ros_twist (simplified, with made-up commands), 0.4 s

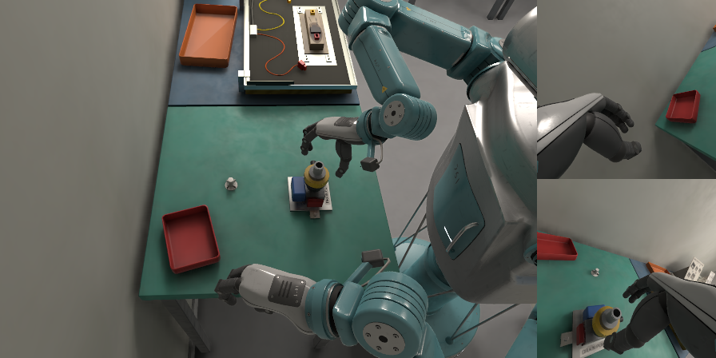R 457 -45 137, 9 4 -100, 76 -65 4, 71, tips 15 4 125, 24 90 126, 6 91 125. L 593 277 219, 34 -3 -94, -91 26 -34, 26, tips 15 -26 124, 24 -67 125, 7 -67 125. Base. Camera 572 425 767, 0 -55 -84, -100 -4 3

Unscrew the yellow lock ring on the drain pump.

right_twist: {linear: {x: 0.009, y: 0.008, z: -0.082}, angular: {x: -0.04, y: 0.21, z: -1.41}}
right_gripper: {position: 0.069}
right_thumb: {thumb_x: 0.000, thumb_y: 0.004, thumb_z: -0.002}
right_index: {index_x: 0.000, index_y: -0.006, index_z: 0.001}
right_middle: {middle_x: 0.000, middle_y: -0.007, middle_z: 0.000}
left_twist: {linear: {x: -0.001, y: -0.001, z: -0.001}, angular: {x: 0.00, y: 0.00, z: 0.00}}
left_gripper: {position: 0.027}
left_thumb: {thumb_x: 0.000, thumb_y: 0.000, thumb_z: 0.000}
left_index: {index_x: 0.000, index_y: 0.000, index_z: 0.000}
left_middle: {middle_x: 0.000, middle_y: 0.000, middle_z: 0.000}
cmd_vel: {linear: {x: 0.000, y: 0.000}, angular: {z: 0.000}}
